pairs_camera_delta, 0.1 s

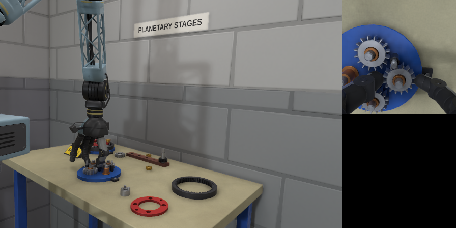R -302 184 980, -7 99 11, -78 -12 61, 47, tips 0 -36 175, 30 95 176, 0 34 178, -30 95 176. Base. Camera 348, 5 -99 -11

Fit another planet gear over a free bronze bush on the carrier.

position x=+0 y=+0 z=+0 grip=+7 thumb thumb_x=+0 thumb_y=-4 thumb_z=+0 index index_x=+0 index_y=+0 index_z=+0 middle middle_x=+0 middle_y=+4 middle_z=+0 ring ring_x=+0 ring_y=+0 ring_z=+0
